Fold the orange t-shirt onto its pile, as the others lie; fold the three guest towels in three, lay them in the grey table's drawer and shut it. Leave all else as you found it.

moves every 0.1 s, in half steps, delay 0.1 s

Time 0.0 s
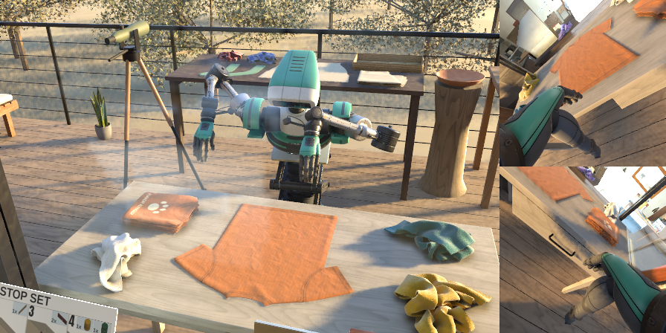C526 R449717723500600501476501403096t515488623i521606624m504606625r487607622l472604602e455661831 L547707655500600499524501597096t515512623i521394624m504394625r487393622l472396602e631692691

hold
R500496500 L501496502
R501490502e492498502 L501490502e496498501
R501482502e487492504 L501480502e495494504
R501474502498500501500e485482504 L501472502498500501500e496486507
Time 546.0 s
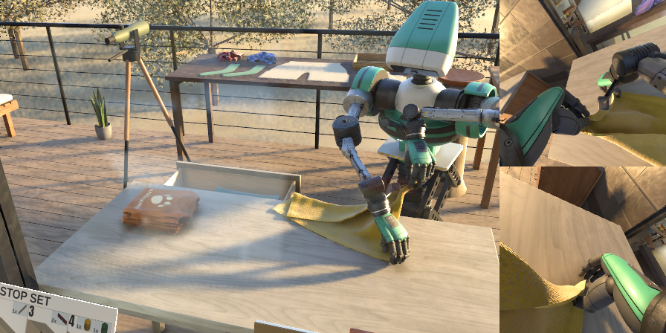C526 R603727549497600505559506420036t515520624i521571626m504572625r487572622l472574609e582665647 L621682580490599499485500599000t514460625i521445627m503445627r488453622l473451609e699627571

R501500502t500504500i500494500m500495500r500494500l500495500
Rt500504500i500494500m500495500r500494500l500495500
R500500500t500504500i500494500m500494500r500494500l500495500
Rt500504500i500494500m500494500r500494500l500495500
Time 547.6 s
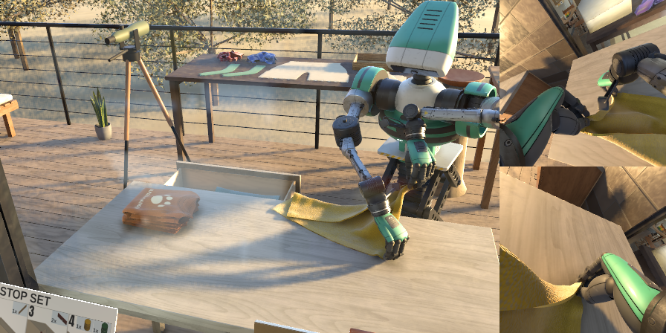C526 R603727549497600505560506420000t515536625i521550626m503549626r487547622l472550609e582665647 L621682580490599499485500599000t514460625i521445627m503445627r488453622l473451609e699627571

Rm503488493
hold
Rt505541477
hold
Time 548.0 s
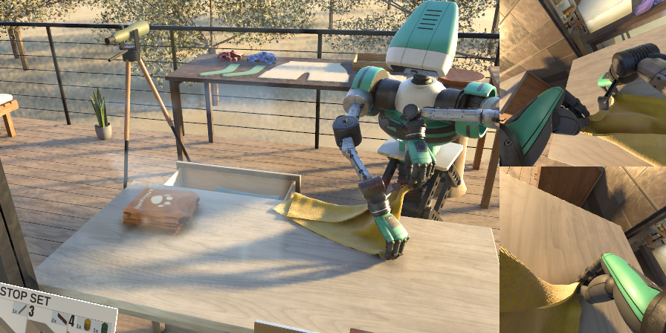C526 R603727549497600505560506420000t516538625i521551626m503548626r487547622l472549609e582665647 L621682580490599499485500599000t514460625i521445627m503445627r488453622l473451609e699627571

hold
R497494503500502500500 L504498499498502501500
R491488505 L509496498
R485484507500504497500 L510492500500500503500
R484480508500506497500 L507488499500500503500
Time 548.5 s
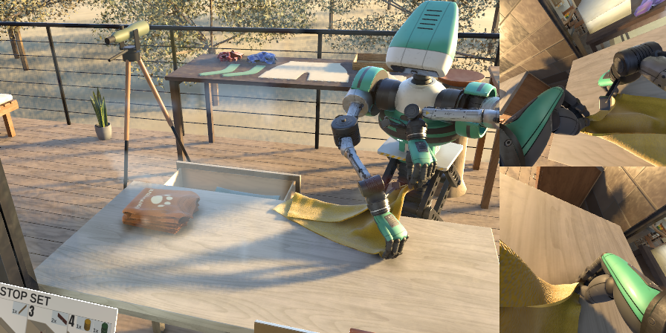C526 R602725549497600505559506419000t516538625i521551626m503548626r487547622l472549609e580665648 L622682580489599498485500599000t514460625i521445627m503445627r488453622l473451609e701627571

R480474511500508497500 L500486497500504503500
R476470515503508497500e466482515 L496482495498508501500
R470466517502508496500e463478515 L493478498498508501500e507486505
R467460517502510496500 L494474499497508500500
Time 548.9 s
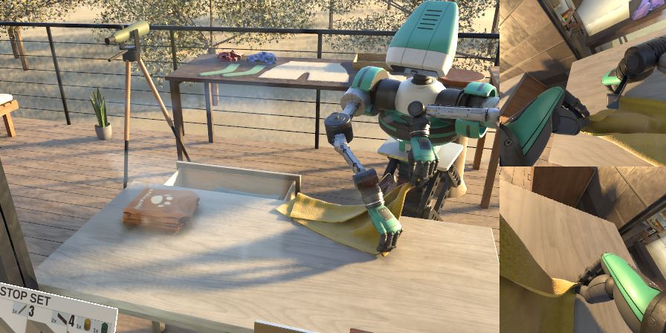C526 R598721551499600506555505416000t516538625i521551626m503548626r487547622l472549609e575663650 L622679579488599498488500599000t514460625i521445627m503445627r488453622l473451609e703627571

R464454519503512495500 L495468504497510500500
R462450523503512495500 L497466505497512500500
R458446527501514494500 L497464503497512500500
R455444527499518496500 L497462503497512500500
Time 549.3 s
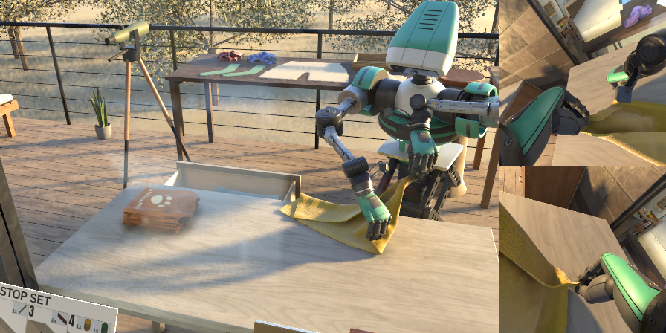C526 R590710556503600507547505412000t516538625i521551626m503548626r487547622l472549609e564657657 L621672579488599497497503600000t514460625i521445627m503445627r488453622l473451609e705623573

R453444528499520496500 L495462504497512500500
R453442531499520496500 L495462504496512501500
R455442534499518496500 L494464502496512501500
R460440533497518497500e465468542 L493464504496512501500
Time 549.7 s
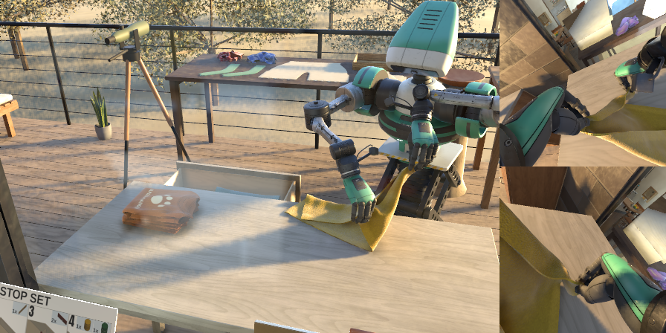C526 R581699562507600505535503406000t516538625i521551626m503548626r487547622l472549609e556654664 L620665580487599496504505600000t514460625i521445627m503445627r488453622l473451609e706622573

R463440533499518498500 L493464504497512500500
R467440532500520497500 L493464504497512500500
R471442531499520496500 L493464504496512501500
R476442530499518496500 L494462505494512499500e504484507
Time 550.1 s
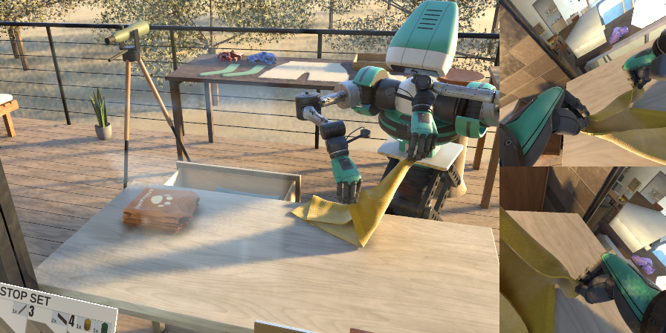C526 R572685569510599503520501402000t515538624i521551626m503548626r487547622l472549609e548646675 L618656580487599494514508599000t514460625i521445627m503445627r488453622l473451609e706619574

R480440529497518497500 L497460505496512501500e506482511
R484442531496520498500 L497460505497512500500
R487440534496520501500 L499458506497512500500
R489440537496518501500e486470543 L501458507496512501500
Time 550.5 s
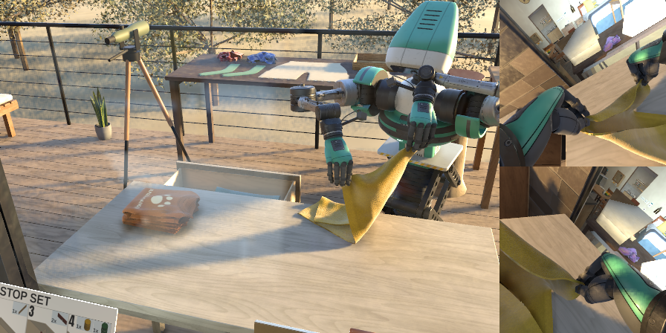C526 R568673576512599499505498400000t515539624i521551626m503548626r487547622l472549609e545641683 L617648581486599492523511597000t515460625i521445627m503445627r488453622l473451609e707616576

R492440540494518502500e487468547 L502458506496512501500
R494440543494520502500 L502460506497512500500
R496440545496520501500 L502458506496512501500
R497440547494518499500 L501458507496512501500
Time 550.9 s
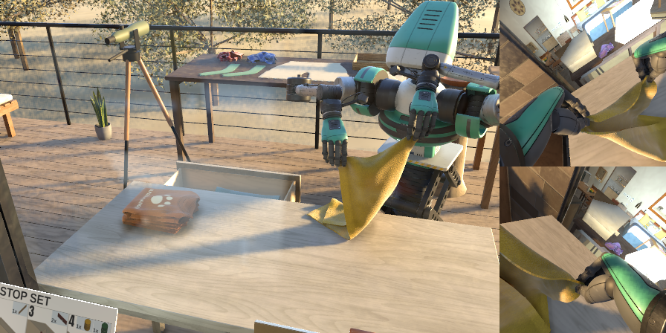C526 R566662583510599493493494400000t515539624i521551626m503548626r487547622l472549609e543636690 L617640582486599491531513594000t515460625i521445627m503445627r488453622l473451609e709615577

R498438548494518499500 L499460506496510501500
R501440548496518501500 L499462506496510501500
R504438549494520502500 L502460506496512501500
R505438547494520502500 L504458505496512501500
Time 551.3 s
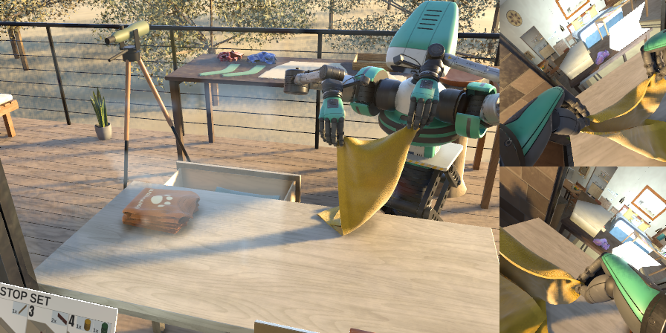C526 R565647594508599487477489403000t515539624i521551626m503548626r487547622l472549609e541631701 L617631584484598489539517590000t515460625i521445627m503445627r488453622l473451609e710613578

R508438545496518501500e504470530 L504460505496512501500
R510440544496518501500 L502462506496510501500
R511440542495520504500 L499462506497510503500
R514440540497518505500 L498462507497512503500e504490507
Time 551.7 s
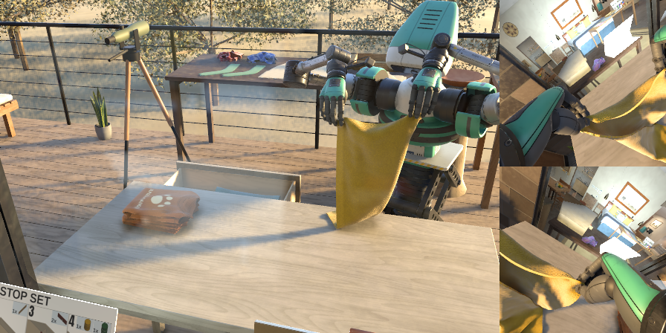C526 R567634604504598482464484408000t515539624i521551626m503548626r487547622l472549609e542625707 L618622585483598487546520586000t515460625i521445627m503445627r488453622l473451609e711611579

R516440539497518505500 L499462506496512501500e502488509
R515444537497516503500 L501466507497510500500e499488508
R514448535497516503500 L499468506497508500500
R514452533497514503500 L499470506496508501500
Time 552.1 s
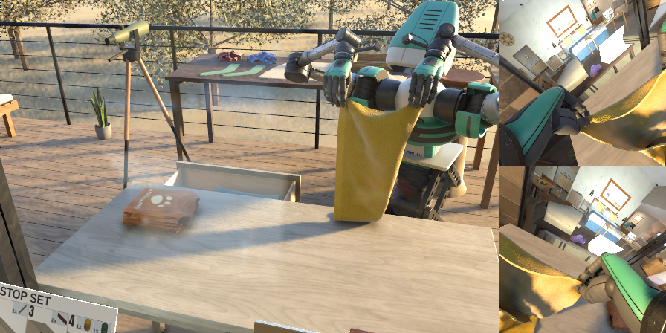C526 R570623611499598479454481413000t515539624i521551626m503548626r487547622l472549609e544621708 L618616586481597486552522582000t515460625i521445627m503445627r488453622l473451609e711609580

R513456528498512504500 L499472506497508503500
R512460527498512504500 L499474506498508501500
R510462525497512503500e512474508 L500476503498506501500
R509464524497510503500 L500478503497506500500
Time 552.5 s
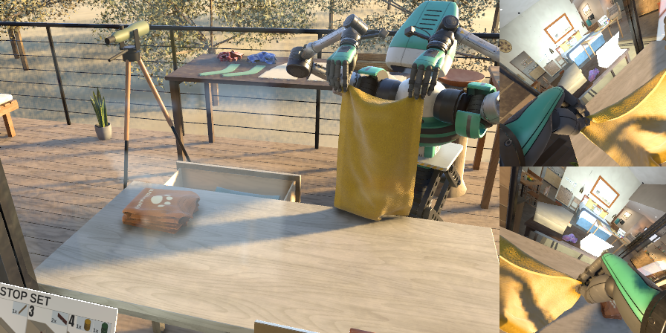C526 R572613618493597477445477419000t515539624i521550626m503548626r487547622l472549609e547614710 L617609587479597485557524578000t515460625i521445627m503445627r488453622l473451609e710608581

R509468521497508503500 L499480506497506500500
R507474518498508501500 L499484506498506501500
R506478513498508501500 L500486503498504501500
R507482512500506503500 L500488500498502501500
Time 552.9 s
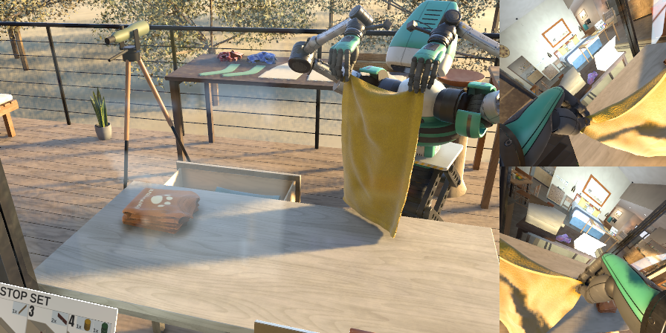C526 R574606622491597476441475424000t515539624i521550626m503548626r487547622l472549609e548611710 L617605588478596485561526575000t515460625i521445627m503445627r488453622l473451609e710607582

R506484511500504503500 L501490502498502501500
R504486507500504500500 L501492502
R501492504 L501496502500502500500
L498498501
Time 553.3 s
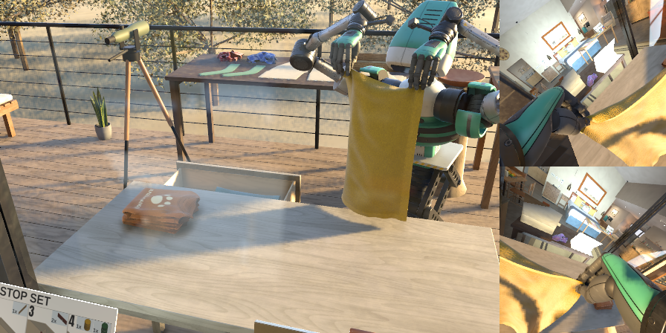C526 R575603624489596476438474426000t515539624i521550626m503548626r487547622l472549609e549609710 L617603588478596484561526575000t515460625i521445627m503445627r488453622l473451609e710607582

hold
hold
hold
hold
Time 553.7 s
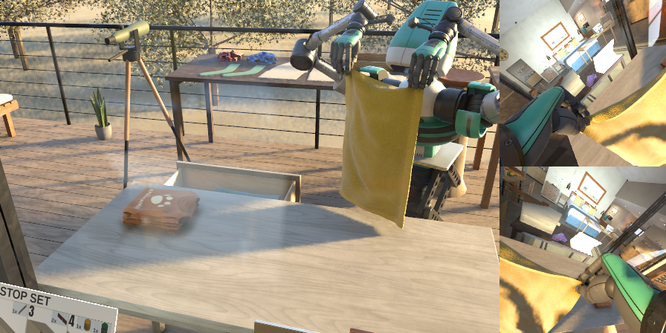C526 R574603624489596476438474426000t515539624i521550626m503548626r487547622l472549609e549609710 L617603588478596484562526574000t515460625i521445627m503445627r488453622l473451609e710607582

hold
hold
hold
hold
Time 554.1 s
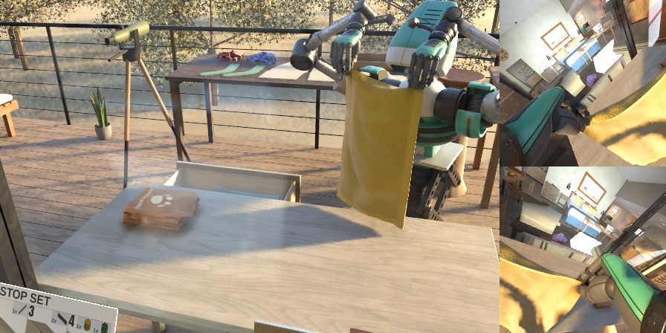C526 R574603624489596476438474426000t515539624i521550626m503548626r487547622l472549609e549609710 L617603588478596484562526574000t515460625i521445627m503445627r488453622l473451609e710607582

hold
hold
hold
hold
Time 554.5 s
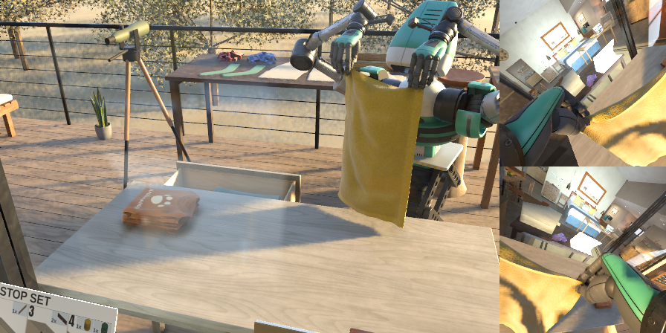C526 R574603624489596476438474426000t515539624i521550626m503548626r487547622l472549609e549609710 L617603588478596484562526574000t515460625i521445627m503445627r488453622l473451609e710607582

hold
hold
hold
hold
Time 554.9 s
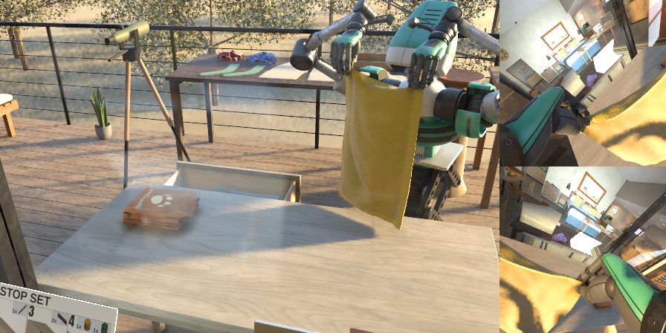C526 R574603624489596476438474426000t515539624i521550626m503548626r487547622l472549609e549609710 L617603588478596484562526574000t515460625i521445627m503445627r488453622l473451609e710607582

hold
hold
hold
hold
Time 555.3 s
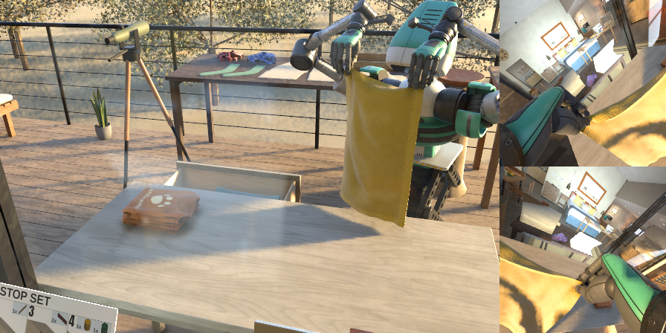C526 R574603624489596476438474426000t515539624i521550626m503548626r487547622l472549609e549609710 L617603588478596484562526574000t515460625i521445627m503445627r488453622l473451609e710607582

hold
hold
hold
hold
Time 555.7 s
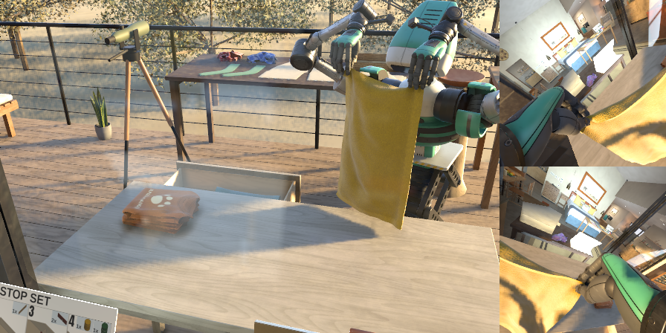C526 R574603624489596476438474426000t515539624i521550626m503548626r487547622l472549609e549609710 L617603588478596484562526574000t515460625i521445627m503445627r488453622l473451609e710607582

hold
hold
hold
hold
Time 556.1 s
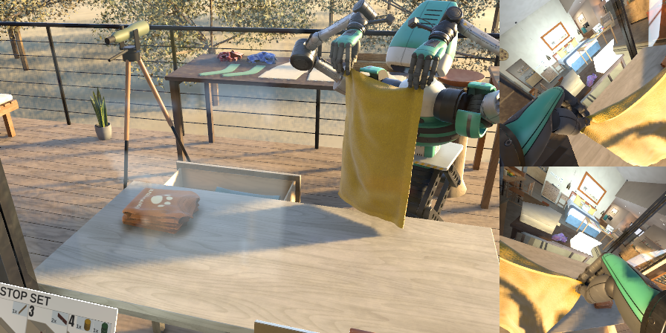C526 R574603624489596476438474426000t515539624i521550626m503548626r487547622l472549609e549609710 L617603588478596484562526574000t515460625i521445627m503445627r488453622l473451609e710607582

hold
hold
hold
hold
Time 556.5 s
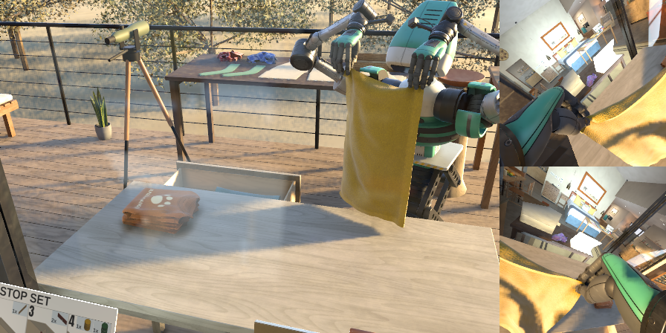C526 R574603624489596476438474426000t515539624i521550626m503548626r487547622l472549609e549609710 L617603588478596484562526574000t515460625i521445627m503445627r488453622l473451609e710607582

hold
hold
hold
hold
